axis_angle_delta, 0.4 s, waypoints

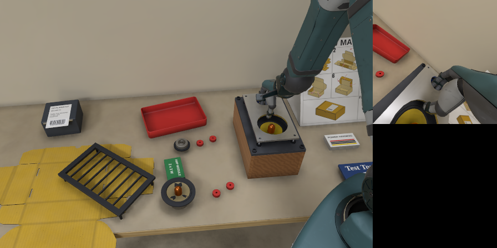R 452 -351 152, 3 -2 -100, 72 -70 4, 38, tips 15 20 124, 23 73 125, 6 73 125. Base. Camera 110 386 839, 49 -53 -69, -75 -66 -3

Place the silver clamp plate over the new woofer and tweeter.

position: 0.0 0.0 -0.1; rotation: -0.50 0.57 -0.64 0.1; gripper: 2.3; thumb: 0.1 1.2 -0.2; index: 0.0 -0.5 -0.1; middle: 0.0 -0.5 -0.1
base: 0.0 0.0 0.0
